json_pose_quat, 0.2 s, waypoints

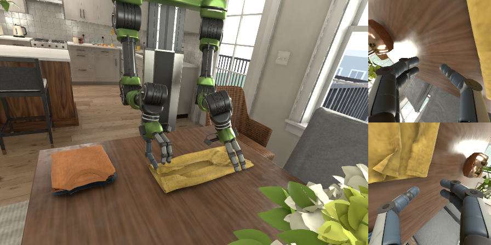R 638 -108 86, 70 22 -68, 55 44 71, 42, tips 0 -30 146, 12 29 147, -12 29 146. L 700 154 92, 69 21 -70, -71 37 -59, 41, tips 0 30 146, 12 -29 146, -12 -29 147. Base. Camera 1158 -210 465, -87 28 -39, 26 96 12
{"right": {"position": [0.638, -0.108, 0.086], "rotation": [0.279, 0.442, 0.802, 0.289], "gripper": 0.042, "thumb": [0.000, -0.030, 0.146], "index": [0.012, 0.029, 0.147], "middle": [-0.012, 0.029, 0.146]}, "left": {"position": [0.700, 0.154, 0.092], "rotation": [0.368, -0.544, 0.743, -0.130], "gripper": 0.041, "thumb": [0.000, 0.030, 0.146], "index": [0.012, -0.029, 0.146], "middle": [-0.012, -0.029, 0.147]}, "base": [0.000, 0.000, 0.000]}

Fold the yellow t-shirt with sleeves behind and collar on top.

{"right": {"position": [0.636, -0.109, 0.086], "rotation": [0.273, 0.476, 0.778, 0.306], "middle": [-0.012, 0.029, 0.147]}, "left": {"position": [0.701, 0.149, 0.091], "rotation": [0.361, -0.576, 0.719, -0.145], "gripper": 0.042, "index": [0.012, -0.029, 0.147]}}
